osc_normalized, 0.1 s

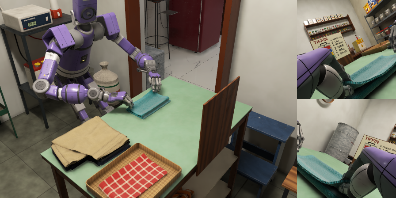R 595 -106 844, 47 47 -74, 69 33 65, 0, tips 17 37 123, 21 49 125, 4 45 124, -12 47 122. L 594 101 843, 48 -46 -75, -69 32 -64, 0, tips 15 -35 124, 21 -49 125, 3 -45 124, -13 -47 121. Base. Camera 1595 -1064 1766, -56 62 -54, 75 66 -2

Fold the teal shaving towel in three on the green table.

[0.020, -0.001, 0.024, -0.008, 0.011, 0.001, 1.00, 0.000, 0.000, 0.000, 0.000, 0.000, 0.000, 0.000, 0.000, 0.000, 0.000, 0.000, 0.000, 0.018, 0.001, 0.024, 0.003, 0.020, 0.000, 1.00, 0.000, 0.000, 0.000, 0.000, 0.000, 0.000, 0.000, 0.000, 0.000, 0.000, 0.000, 0.000, 0.000, 0.000, 0.000]
